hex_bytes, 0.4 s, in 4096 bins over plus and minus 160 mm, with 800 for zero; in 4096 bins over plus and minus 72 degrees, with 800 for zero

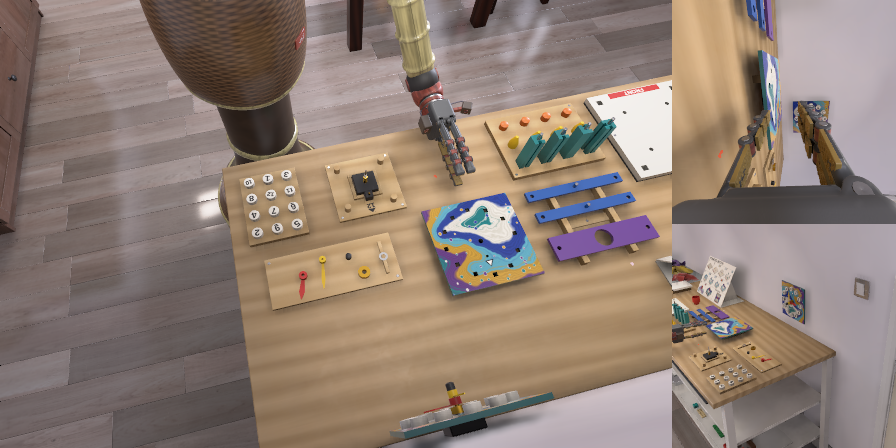R 270 814 541, 24 10 -96, 3 -99 -10, 46. Base. Camera 884, -2 89 45, 100 3 0

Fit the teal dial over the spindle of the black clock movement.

7E96C89C97DB7F1800A70800800800
